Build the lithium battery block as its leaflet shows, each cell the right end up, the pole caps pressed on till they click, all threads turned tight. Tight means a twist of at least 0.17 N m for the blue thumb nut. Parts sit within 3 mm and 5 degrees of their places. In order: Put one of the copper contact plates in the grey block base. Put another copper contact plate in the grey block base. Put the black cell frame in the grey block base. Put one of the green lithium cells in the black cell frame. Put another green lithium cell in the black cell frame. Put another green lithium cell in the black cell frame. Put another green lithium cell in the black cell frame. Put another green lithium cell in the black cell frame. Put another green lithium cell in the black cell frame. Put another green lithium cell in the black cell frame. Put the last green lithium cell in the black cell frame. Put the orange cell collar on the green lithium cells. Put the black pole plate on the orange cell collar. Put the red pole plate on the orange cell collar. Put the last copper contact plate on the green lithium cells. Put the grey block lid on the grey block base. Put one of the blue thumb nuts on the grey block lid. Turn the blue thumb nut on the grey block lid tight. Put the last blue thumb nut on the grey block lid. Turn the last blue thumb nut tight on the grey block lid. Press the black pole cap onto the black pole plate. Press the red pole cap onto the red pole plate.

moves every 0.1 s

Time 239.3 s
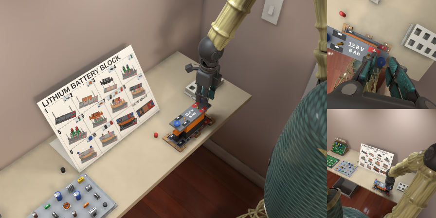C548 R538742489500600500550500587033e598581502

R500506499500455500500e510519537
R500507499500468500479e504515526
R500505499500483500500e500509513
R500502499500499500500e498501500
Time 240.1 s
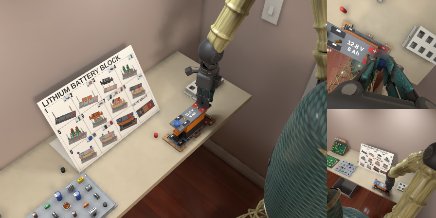C548 R538745488499600500560501580020e596583503

R500500499500546499500
R500500500500546499500
R500500500501546500500
R500499500501545500500
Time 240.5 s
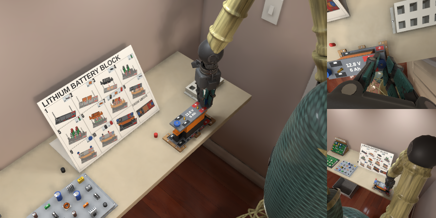C548 R538745488499600500597501523020e589578490

R500499500501538499500
R500499500501530499500e490497481
R500499500501527500500
R500499500500527500500
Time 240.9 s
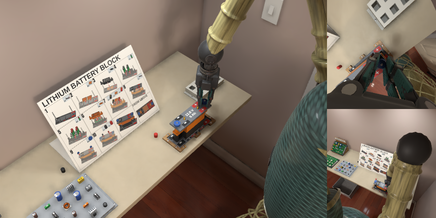C548 R538745488500600500597500477020e585577481

R500499500500527500500
R500499500500526500500
R500499500500526500500
R500499500501527500500
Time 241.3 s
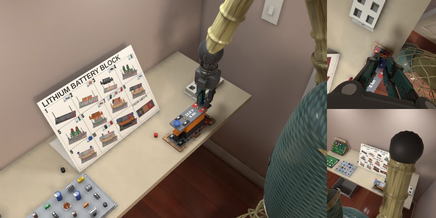C548 R538745488499600500581500441020e582576475

R500499499501527500500
R500499499500527500500
R500499500500527500500
R500499500500527500500e494500488
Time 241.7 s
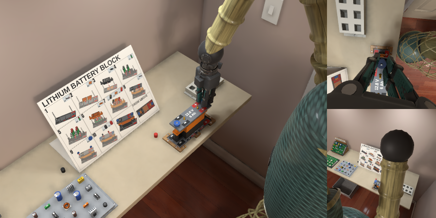C548 R538745488499600500552500414020e578576468

R500499500500527500500
R500499499500525500500
R500499499500516500500
hold
